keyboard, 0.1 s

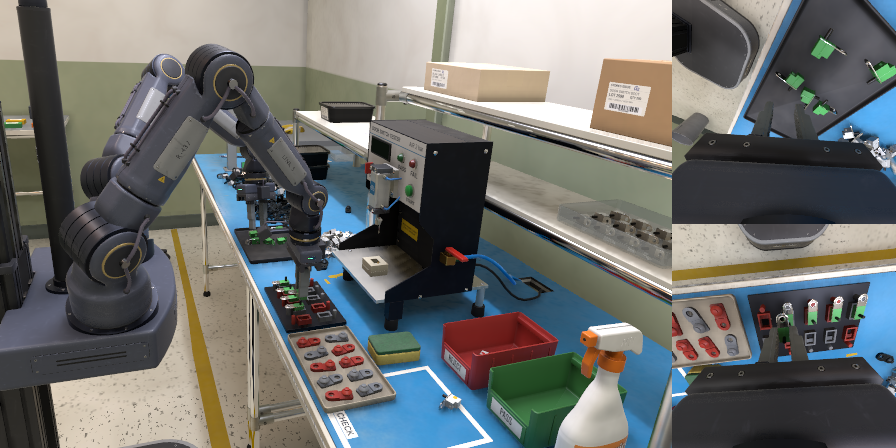R -52 543 1081, -3 100 8, -34 -9 94, 15. L -207 550 1501, 8 97 -23, 69 12 72, 30. Base. Camera 622, 2 34 94, 100 -5 0

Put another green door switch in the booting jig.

R> d2 f1 s5 k1 x15 L> a5 f7 w16 i3 e5
